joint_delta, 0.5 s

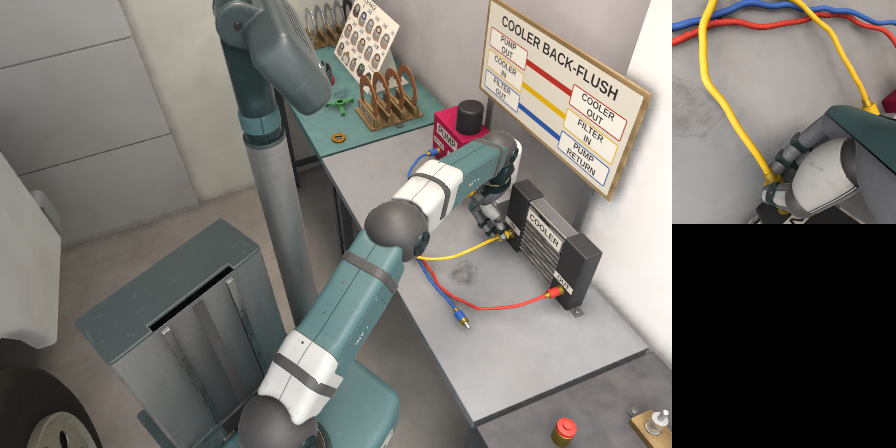R joints -94 58 50 65 -75, 39 664 811, 58 0 -81, -79 22 -57, 10, tips 15 32 125, 21 56 126, 4 57 126. Torso joints 482. Base. Camera 388 -119 1696, -53 46 -71, 72 69 -10

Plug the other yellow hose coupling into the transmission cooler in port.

R512545420522494490t504536483i498475488m500486493 B500500500
